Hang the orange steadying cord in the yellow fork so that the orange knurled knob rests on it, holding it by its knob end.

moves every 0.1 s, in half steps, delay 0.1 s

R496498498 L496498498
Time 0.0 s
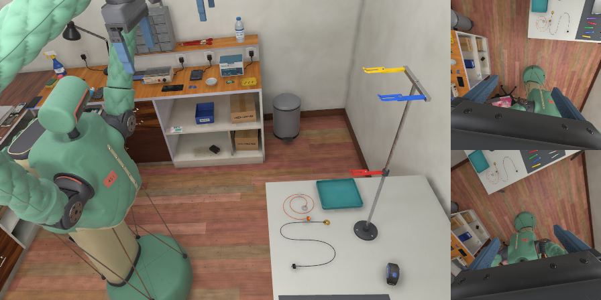C543 R447580418500600500480500402110e349585365 L477599530500600500481500402110e386595601

R498502498
R502512500e524508489 L496496498
R514534504e547522467
R530560509e569536450
R544582511502498502500e583544446
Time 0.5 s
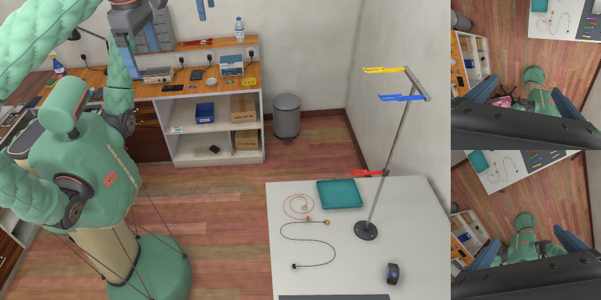C543 R449585419500600499480499402110e352587362 L477599530500600500481500402110e386595601

R550594515e579542456
R550598517500498502500e565532474
R545594521e552522489
R543592523500500502500e550520495
R545594521502500502500e554520497
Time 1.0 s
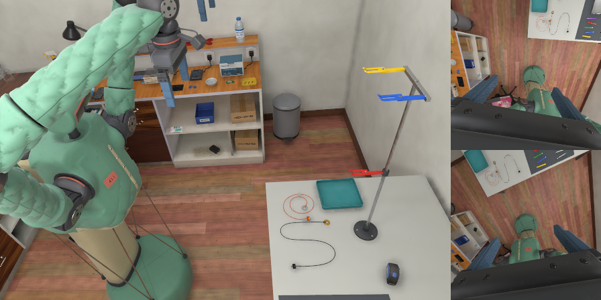C543 R463610424498600499481499402110e367595352 L478599530500600500481500402110e386596601

R552596519502498502500e558522499 L496498498
R554598515e562524502
R554598515e562524506
R552596517502498500500e562524508
R550594519e564526512
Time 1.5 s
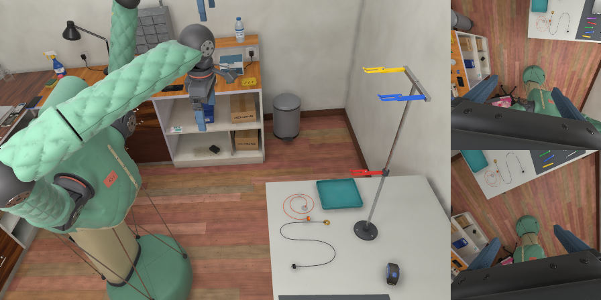C543 R478637429496600500482499402110e380601352 L478600530500600500481500402110e386596601

R550594519500498502500e568528514
R550594519e572530516
R552594519e572532518
R552596519502500500500e570534518
R552596517502498502500e571538522
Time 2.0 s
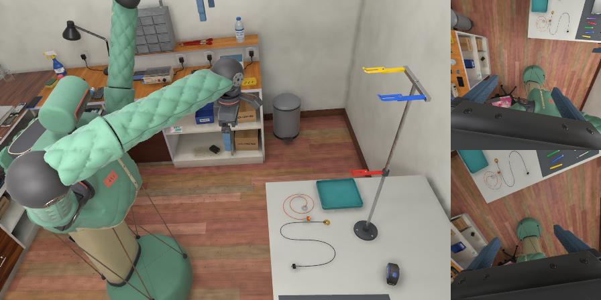C543 R492663435494600500484499401110e395607355 L477599530500600500481500402110e385595601

R552596517e573540524
R550594517e573542526
R549596521500500500500e575544528
R550594519e575548530
R552596519502498500500e575554532
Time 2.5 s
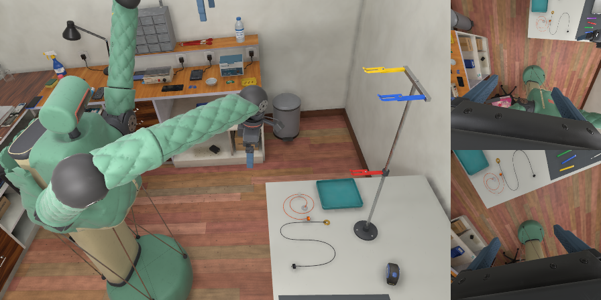C543 R507689441492600500485499401110e411616360 L477599530500600500481500402110e385595601

R552594517502498502500e573556532
R552596519e575560536
R554596519500498500500e573562538
R552598517500498500500e571566538
R550594517e569568538
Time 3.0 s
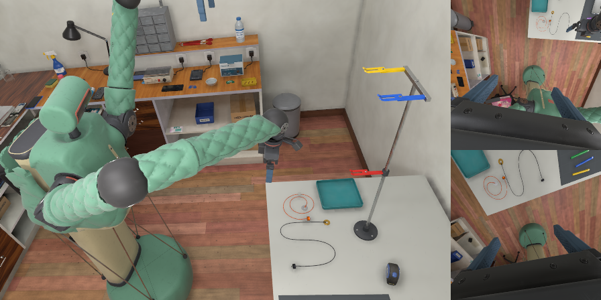C543 R522715446490600501486499401110e428628368 L478599530500600500481500402110e385596601

R550596519500500500500e569574540
R550596519500498500460e567578544
R550598519502498502460e565582546
R550598517502498500460e565592542
R550596517500500500460e563612528
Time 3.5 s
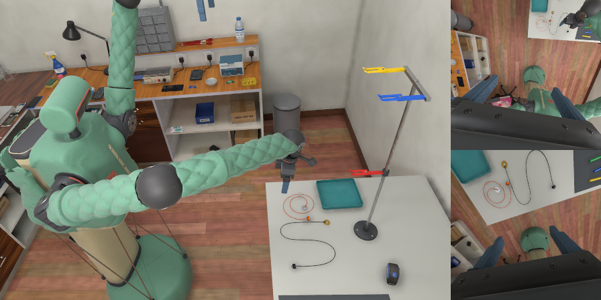C543 R535742452488599501487500401083e443645377 L477599530500600500481500402110e385595601

R548598517500500500470
R548600515500498500500
R548600517500498500500
R546598519e546602563
R546600519502498500500e542606567
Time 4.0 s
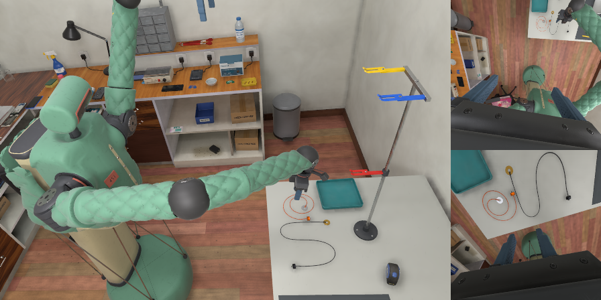C543 R549769457487599501488499401042e456669385 L478599530500600500481500402110e385595601

R546598517e537622557
R544602515500498500500e533636559
R540598513
R536596513500500500500
R530582511500500500500
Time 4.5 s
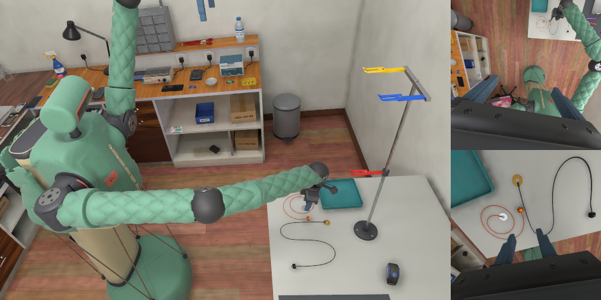C543 R561796462485599501490500401042e464696399 L478599530500600500481500402110e385595601

R520562508
R512536502500498500500
R504518500
R500506498
hold
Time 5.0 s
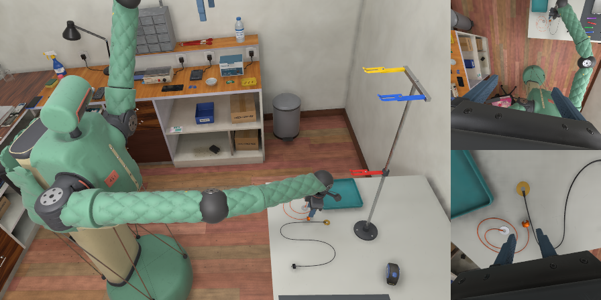C543 R566809463484599501491500400042e466712409 L477599530500600500481500402110e385595601

hold
hold
R496504500
R496512500500496500500
R498530498500492500500e495562534
R498542496500490500500e493574536
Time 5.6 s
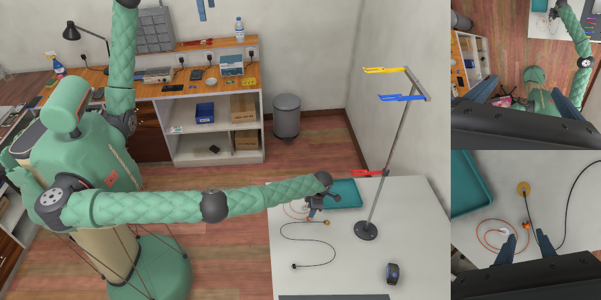C543 R566811464484599501492500400042e466714410 L477599530500600500481500402110e385595601

R496550496500492500500
R498542498
R496532500
R494520500
R496508498
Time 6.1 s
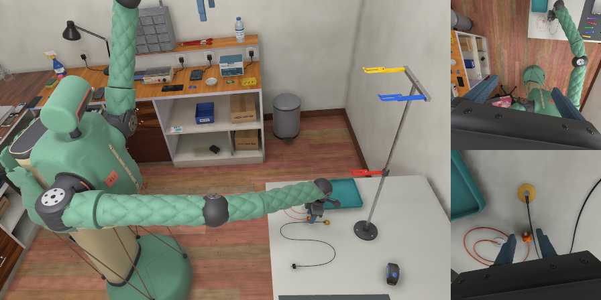C543 R566823463484599500497500400042e465725414 L478599530500600500481500402110e385595601

R496504498
hold
hold
R496496498500500500460
R494496498500500500460
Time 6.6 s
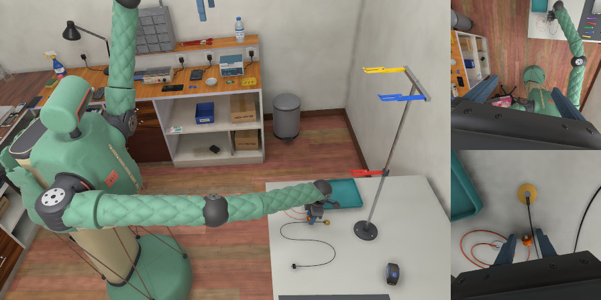C543 R566825463484599500497500400042e465727415 L477599530500600500481500402110e385595601

R494494498500500498460
R496494498500500498466
R496496498
hold
hold
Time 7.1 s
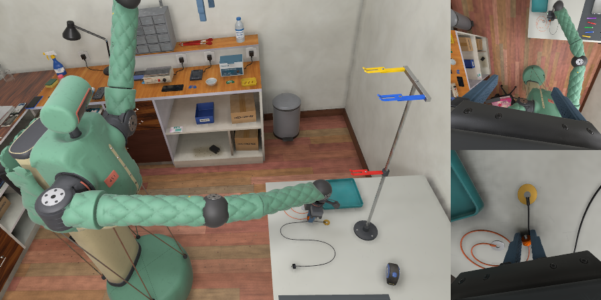C543 R566824463485599500497500400019e465726414 L477599530500600500481500402110e385595601

hold
R496486498
R496476498
R496460498
R494450500
R496456498
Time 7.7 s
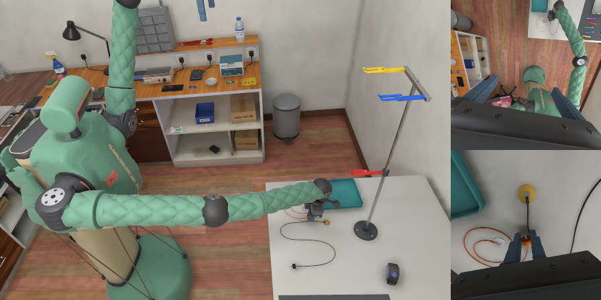C543 R566821463485599500497500400019e465723412 L478599530500600500481500402110e385595601

R496470498
R496484498
hold
hold
hold
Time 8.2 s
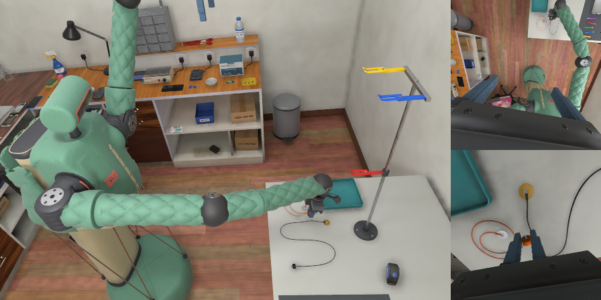C543 R566814463485599500497500400019e465719410 L477599530500600500481500402110e385595601

R496486498
R496474498500500496500
R496446500500500490500
R496422502500500486500e500444480
R498396502500500480500
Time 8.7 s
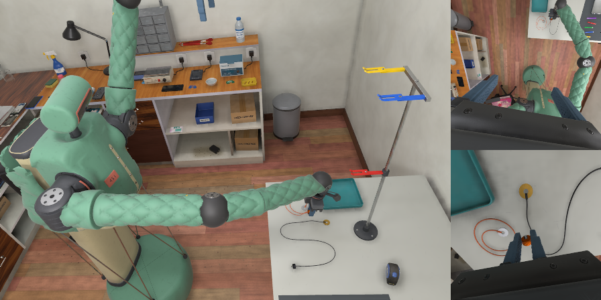C543 R566810464488599500497500400019e466714406 L478599530500600500481500402110e385595601

R496390506501500478500
R496388508499500476500
R498388510499500476500
R498388512501500476500e486422490
R496390512501500476500e484426492
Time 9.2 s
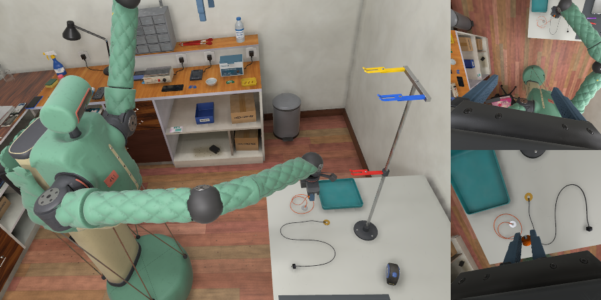C543 R566782465508600499497499400019e463688395 L477599530500600500481500402110e385595601

R496388514499500474500e482428496
R496390514499500476500e482436500
R496386512499500476500e480434504
R496390512501500476500
R496390514501500474500
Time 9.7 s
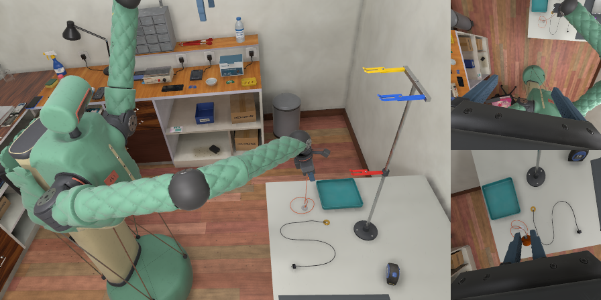C543 R566754469530595498497499400019e456664391 L477599530500600500481500402110e385595601

R496390512499500474500
R496388512499500474500e474440511
R496386514499500476500e474442515
R494390514499500476500e474448515
R494386514499500474500e474450515
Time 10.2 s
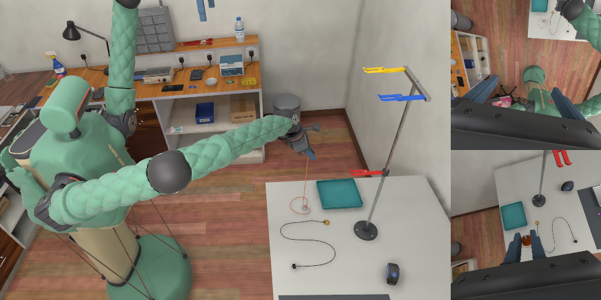C543 R565725473551586498497499400019e447644390 L477599530500600500481500402110e385595601

R494388512499500474500e474454515
R496388512501500474500e474456517
R496390512501500474500e474458519
R496390512499500476500e476462519
R494390512499500476500e478464519
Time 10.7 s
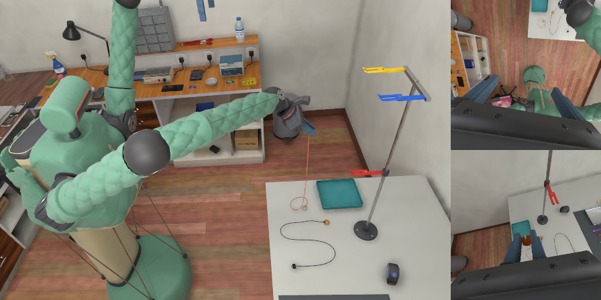C543 R565696477570571497496500400019e436628392 L477599530500600500481500402110e385595600

R494390510499500474500e476466519
R494388506501500474500e474466519
R496388504501500474500
R496390500499500474500
R496390500499502474500
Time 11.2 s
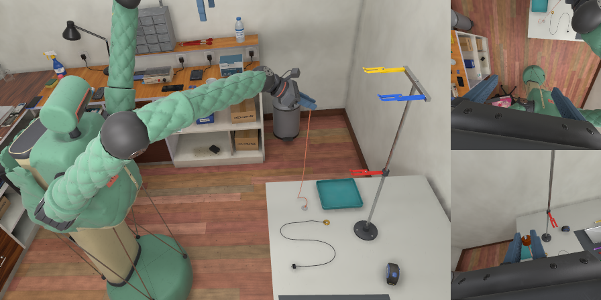C543 R564668480584554497496500400019e426615395 L477599530500600500481500402110e385595601

R496392498501502476500
R496388498499500474500e480478517
R494390498499500474500e482480518
R494394498499500476500e486486518
R500404494500500482500e496494514
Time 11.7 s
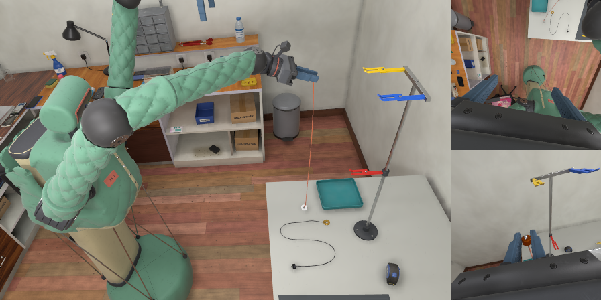C543 R564640480594534496496500400019e417607398 L478599530500600500481500402110e385595600

R504420490500500488500e504500512
R512438484e512508510
R516456480500500496500
R518472480
R518484480
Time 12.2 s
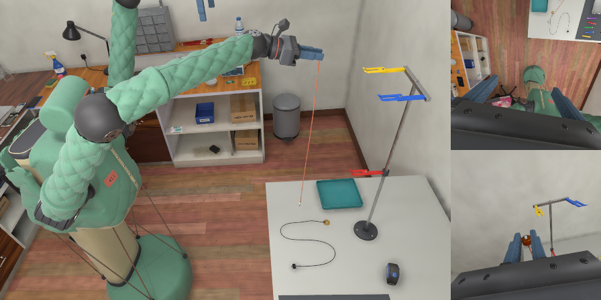C543 R567621477597524496496500400019e414604399 L477599530500600500481500402110e385595600

R519492478
R519496478
R518496480
R518496480
R518496480
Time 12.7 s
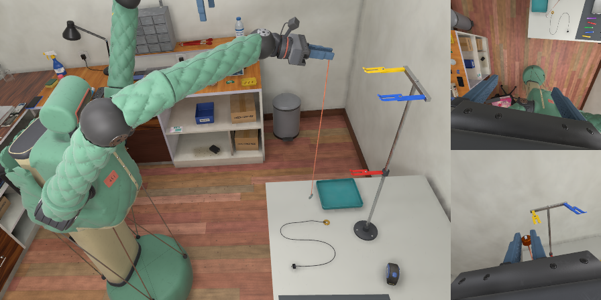C543 R573619473597524496496500400019e417607397 L477599530500600500481500402110e385595600

R519496478
R519498478
R519496478
R519496478
R518496480
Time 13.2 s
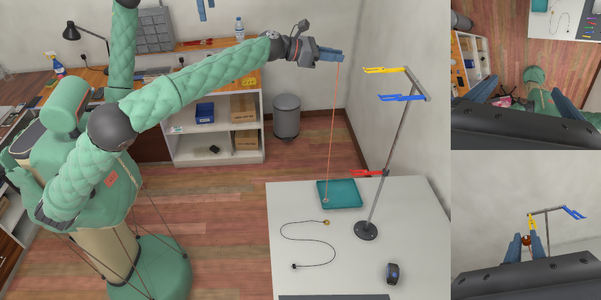C543 R579619468597524496496500400019e421610396 L478599530500600500481500402110e385595601

R516496482
R514496482
R508496486
R502496490
R498496496
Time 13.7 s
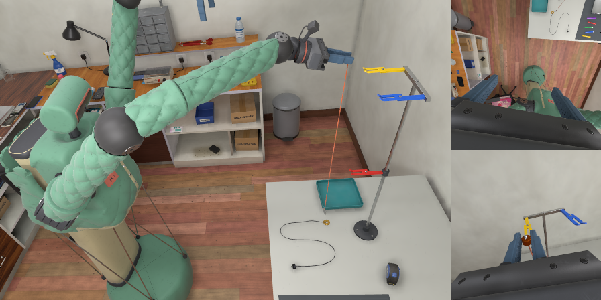C543 R584619464597524496496500400019e424613396 L478599530500600500481500402110e385595601

hold
hold
hold
hold
hold
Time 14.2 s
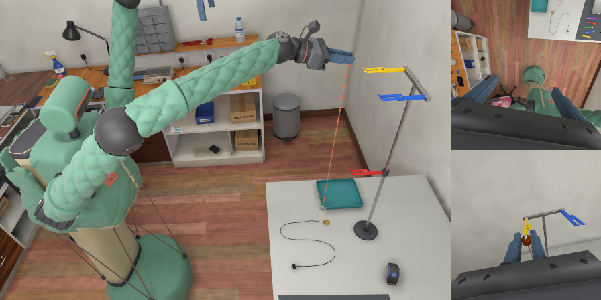C543 R584619464597524496496500400019e424613396 L477599530500600500481500402110e385595601

R492496496
R492494494
hold
hold
hold
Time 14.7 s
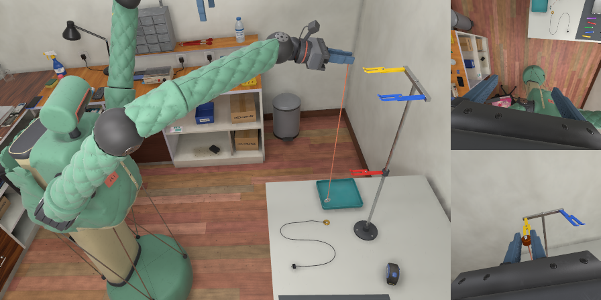C543 R584619463597524496496500400019e424613395 L477599530500600500481500402110e385595601

hold
hold
hold
R494496498
hold
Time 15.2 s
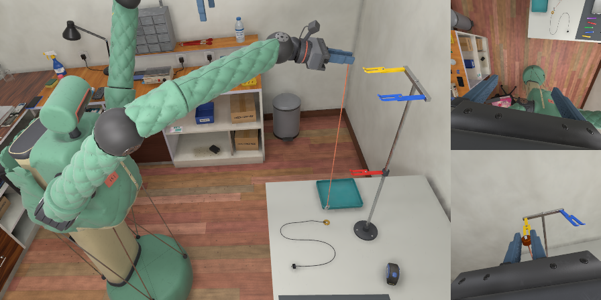C543 R584619463597524496496500400019e424613395 L478599530500600500481500402110e385595601

hold
hold
hold
hold
hold
